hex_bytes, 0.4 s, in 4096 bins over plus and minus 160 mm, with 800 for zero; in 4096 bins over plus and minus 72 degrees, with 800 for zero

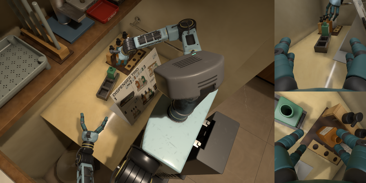R -78 937 706, -32 90 29, -10 -33 94, 62, tips 19 -40 131, 19 39 131, -19 39 131, -19 -39 131. L -200 935 291, 9 7 99, 99 13 -10, 112, tips 19 66 131, 19 -66 131, -19 -66 131, -19 66 131. Base. Camera 1099, 4 90 44, 100 -4 0

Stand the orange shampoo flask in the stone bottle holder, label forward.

7EA8457EF7FA7F39D470A800800800800800800800800800800800800800800800800800800000800800800800800800800800800800800800800800800
